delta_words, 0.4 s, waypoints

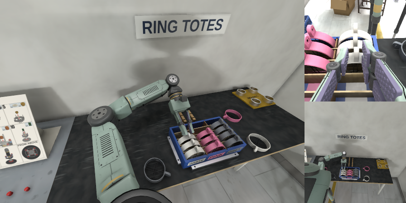R 157 426 309, 25 49 -84, -97 5 -25, 22. Base. Head -13 40. Camera 546, 0 64 77, 100 0 0

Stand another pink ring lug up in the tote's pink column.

R up 11 tipaway 0 open 4 B500500500
